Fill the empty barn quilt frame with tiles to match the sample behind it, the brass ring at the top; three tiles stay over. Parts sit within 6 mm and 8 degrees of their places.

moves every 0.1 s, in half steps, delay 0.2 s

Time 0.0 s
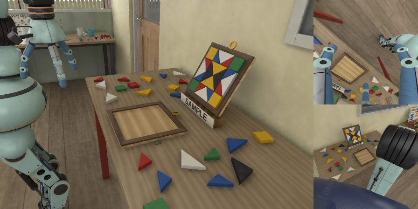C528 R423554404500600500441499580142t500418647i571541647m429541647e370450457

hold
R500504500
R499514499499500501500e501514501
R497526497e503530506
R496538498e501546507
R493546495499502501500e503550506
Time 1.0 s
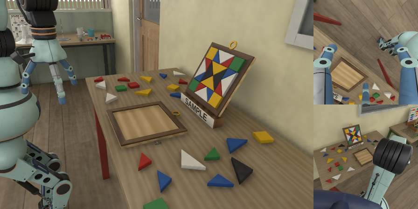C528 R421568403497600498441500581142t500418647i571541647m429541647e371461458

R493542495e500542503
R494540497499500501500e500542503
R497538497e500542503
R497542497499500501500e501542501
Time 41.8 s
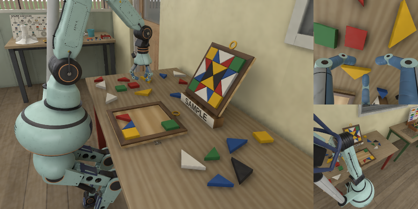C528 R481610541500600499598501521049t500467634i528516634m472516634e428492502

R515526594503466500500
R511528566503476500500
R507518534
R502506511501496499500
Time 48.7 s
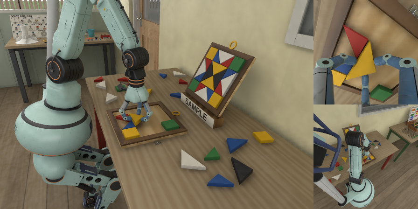C528 R479617445500600500592500538045t500468634i526514632m474514632e432492482

R500498500t500504498i497500500m503500500
R500480500t500501498i497500499m503500499
R503466506500498500500t500503498i494498498m505498498
R508472530500486500500t500506497i491495496m509495496
R514486560500474500500t500503500i499499500m501500500
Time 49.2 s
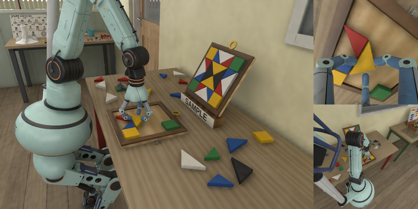C528 R479615445500600500592500538041t500470633i525514632m475514632e430492483

R524492595500460500500t500500501i503502502m497502502
R528494617500450500500
R529496627501446501500
R531500629503446500500
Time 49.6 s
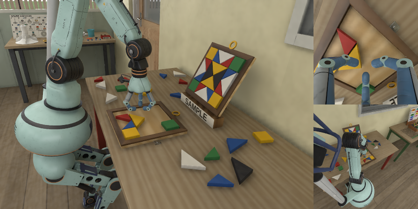C528 R482611458500600500584500555034t500474632i521512631m479512631e426490488

R531500629503446500500
R531500629503444500500
R529500627503446500500
R531500629504446499500
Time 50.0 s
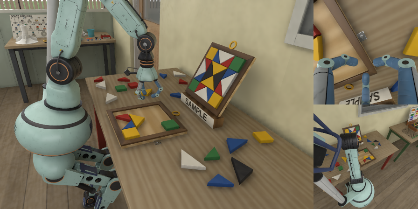C528 R488610486500600499555501584038t500472632i523514632m476514632e425490492

R531500629504444499500
R531502629503446500500
R531502629503446500500
R531502629503446500500
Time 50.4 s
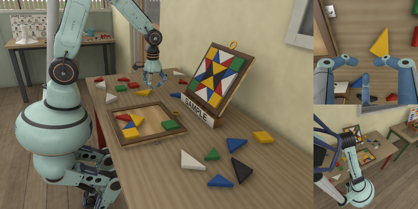C528 R495610514500600499516501599039t500472632i523514632m476514632e430492497

R531502626503446500500
R531502629503444500500
R531502629501444499500
R532504628501446499500
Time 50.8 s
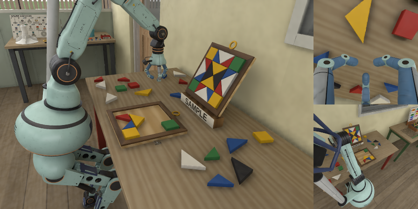C528 R501610542500600499475501597039t500472632i523514632m476514632e440498507

R531510626503446500500
R528518617503450500500
R522526596501460499500
R515526567501472499500
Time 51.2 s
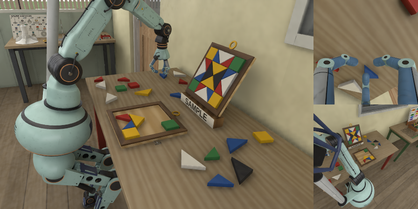C528 R508611570500600499438500578039t500472632i523514632m476514632e449509521

R510516532501486499500
hold
hold
hold
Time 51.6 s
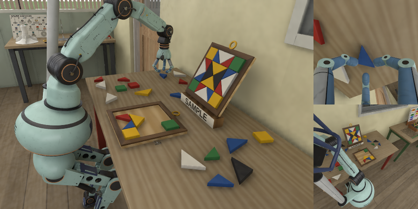C528 R511615585500600499422500562039t500472632i523514632m476514632e454519530

R504506496503500500500
R507510493503502500500
R504518496
R501528499
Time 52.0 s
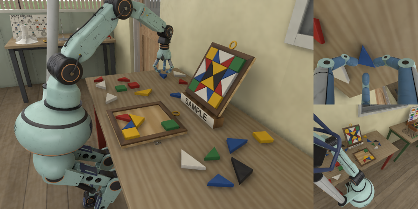C528 R512616585500600501422500562039t500472632i523514632m476514632e454519530

R501530501
R500526500
R500516500
hold
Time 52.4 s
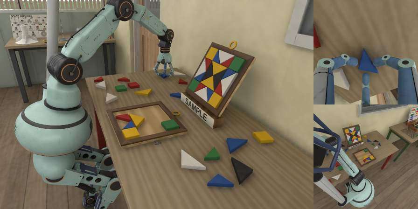C528 R512621584500600501422499563039t500472632i523514632m476514632e455521531

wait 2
Rt500506500i496497500m504498500
hold
Rt500505500i496497500m504498500
Rt500503500i496498500m504497500
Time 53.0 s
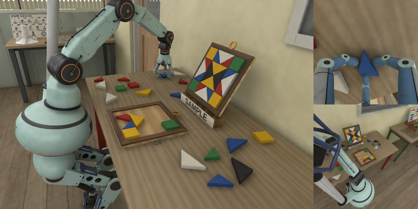C528 R512623584500600501422499563037t500474632i523513632m477514632e456522531

Rt500498500i499499500m501499500
Rt500501498i496498497m503498497
Rt500503497i493496495m506496496
Rt500505497i492496495m507496496
hold
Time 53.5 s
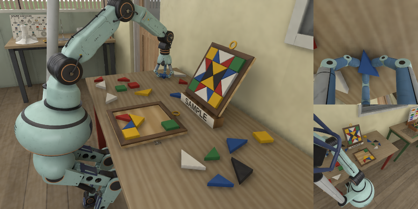C528 R512623584500600501422499563029t500477632i520511633m480511632e456522531

Ri494497497m507497497
hold
hold
R500472500499500501500
R500446497499502501500
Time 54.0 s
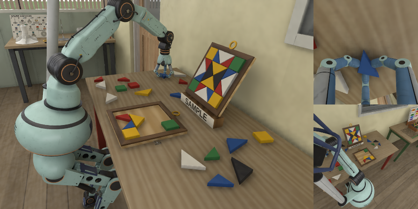C528 R512623584500600501422499563028t500478632i519510631m480511632e456522531

R497450479500520500500
R495466456500542500500
R494474427499566501500
R490476409499584501500
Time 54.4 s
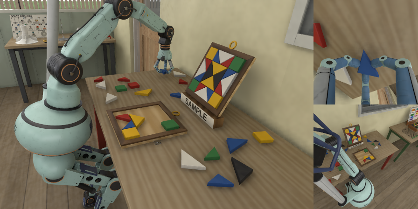C528 R512615582500600501427499568028t500478632i519510631m481511632e454518529

R488484400500590500500
R488494400499592501500
R488498400499592501500
R489498402499592501500
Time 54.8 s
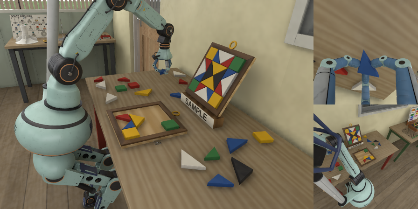C528 R510610564500600501476499597028t500478632i519510631m481511632e449508518

R489498399499592501500
R491500400499592501500
R489500402499592501500
R489500402499592501500i494496497m507497496
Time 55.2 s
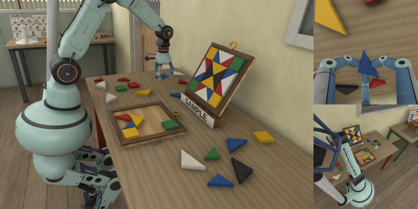C528 R508610545500600501537500593028t500478632i519510631m481511632e444501508

R488500400499590501500
R488498400497590500500
R488498400499592499500
R489500402500592500500
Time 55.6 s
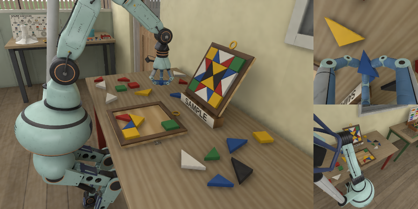C528 R505610523499600501588500547028t500478632i519510631m481511632e439496500

R489500402499592501500
R488500400499590501500
R489500402497590500500
R489500402497590500500
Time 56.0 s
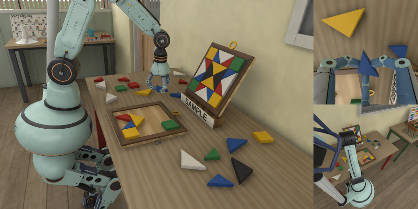C528 R503610498500600501595501469028t500478632i519510632m481511631e435494494

R489506402499590501500
R488512403499590501500
R491516422497572500500
R494516443497552500500
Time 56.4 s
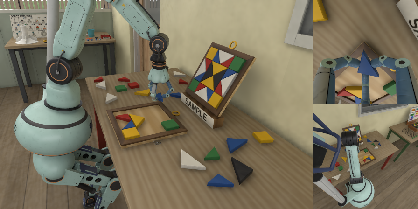C528 R500611476500600501553501415028t500478632i519510632m481511631e435494489

R496510469497528500500
hold
hold
hold
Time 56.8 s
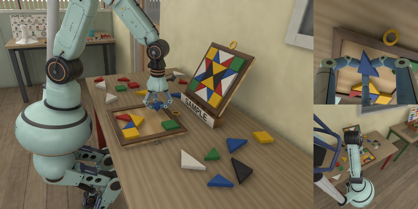C528 R499614464500600501515501401028t500478632i519510632m481511631e437495486

R500506503500502500500
R500514503500504500500
R500524503
R500528500
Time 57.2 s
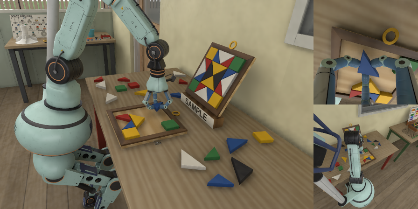C528 R499614464500600500513500401028t500478632i519510632m481511631e438495486

R500522500
R500514500
hold
hold
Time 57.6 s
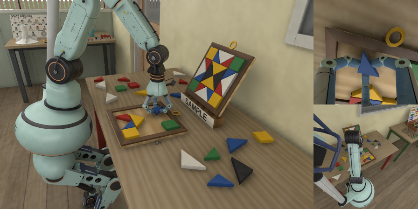C528 R499619464500600500512500401028t500478632i519510632m481511631e441496485

hold
Rt500502499i497498499m503498498
Rt500500501i499500500m501500500
Rt500498500i502501500m498501500
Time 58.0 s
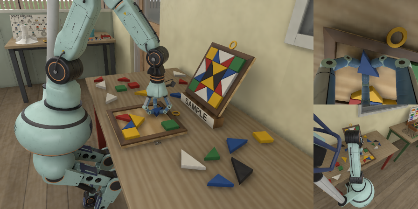C528 R499620464500600500512500401028t500478632i519510632m481511631e441496485

Rt500496500i503502500m497502500
hold
Ri502501500
Rt500499500i502501500m499501500
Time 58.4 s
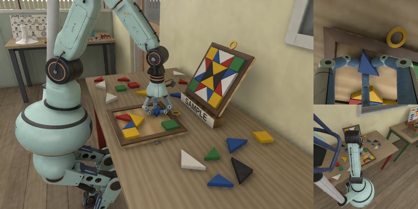C528 R499620464500600500512500401033t500474632i521511632m479512632e441496485

Ri501502500m499501501
Rm499501501
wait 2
R500470500
R501444504
R504454526501494501500
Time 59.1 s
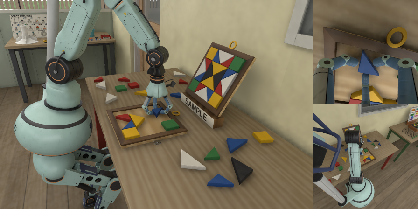C528 R499620464500600500512500401038t500473632i523514632m477513632e441496485

R512480552501486501500
R521492583500478500500
R529494606501470499500
R531496615503466500500
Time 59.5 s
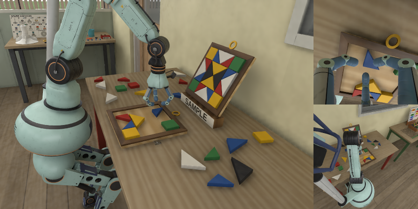C528 R500611469500600500518500402038t500473632i523514632m477513632e436494488

R534500615501466501500
R538502614500468500500
R541500614501468499500
R543500612503466500500
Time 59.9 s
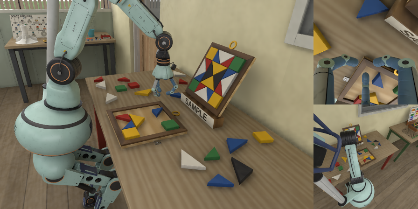C528 R506610493499600500541500409038t500473632i523514632m477513632e438495493

R546502610503468500500
R550502609503468500500
R551502607503466500500
R554502607501466499500
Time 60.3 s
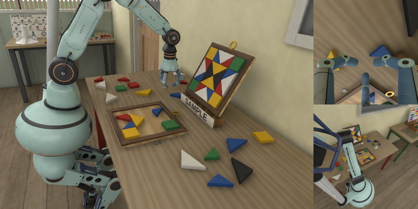C528 R516610518499600499562500421038t500473632i523514632m477513632e446500500

R556502606501468499500
R557510602501468499500
R558520596501470499500
R549526577501476499500
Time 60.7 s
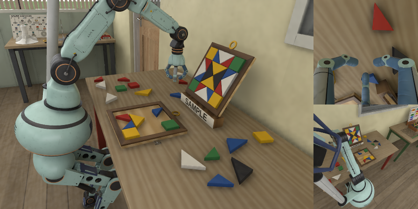C528 R526610538499600499577500437038t500473632i523514632m477513632e456511510

R534526553501482499500
R517516528503490497500
R505504509
hold
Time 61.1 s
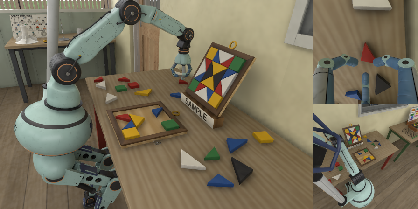C528 R537615558499600499589500455038t500473632i523514632m477513632e466525520

hold
R500518500500498500500
R499532501
R499534501
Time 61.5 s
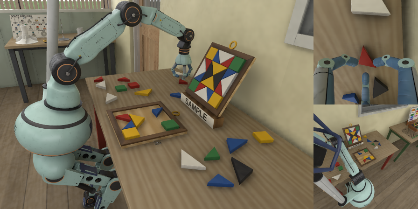C528 R538615560500600500590500456038t500473632i523514632m477513632e466525520

R497526500
R499514499
R500504500
hold
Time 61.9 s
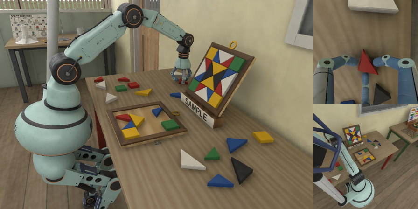C528 R538622560500600500590500457038t500473632i523514632m477513632e467527521

hold
Rt500505500i496497500m504498500
hold
Rt500505500m504498500
Ri496498500m504498500
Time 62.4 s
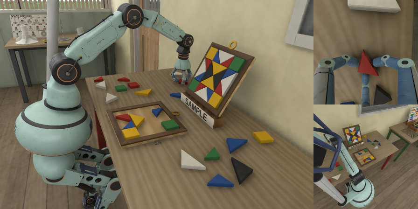C528 R538623560500600500590500457033t500475632i522513632m478512633e467528521

Rt500499500i498499499m502499499
Rt500501498i495497497m505497497
Rt500504497i493496495m507496495
Ri492496495m508496495
Ri493497496
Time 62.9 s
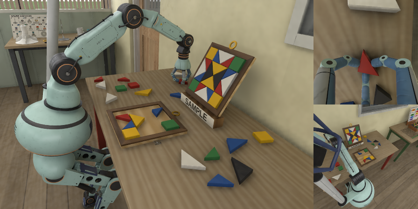C528 R538622560500600500590500457029t500477632i520511632m481511633e467528521

hold
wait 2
R500496500m507496496
R500472500
R499450496
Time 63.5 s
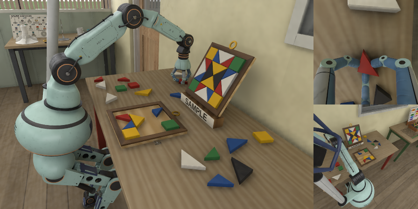C528 R538623560500600500590500457028t500477631i519510631m481510632e467528521

R487452480500496503500
R472466458500492503500
R455474430500490500500
R444476408500486500500
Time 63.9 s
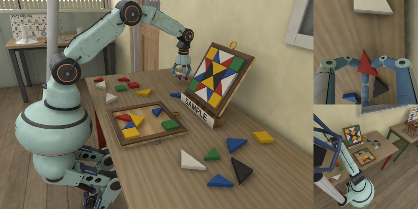C528 R536615558500600500591501458027t500477631i519510631m481510632e465523519

R440484395500484500500
R443494392499484501500
R447498388499482501500i494496497m507497496
R453498389499482501500
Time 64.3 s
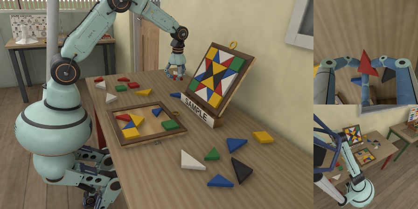C528 R525610539500600501595500467027t500477631i519510631m481510632e454508509

R456500386499484501500
R459500383499484501500
R465500381499484501500
R469500380499482501500
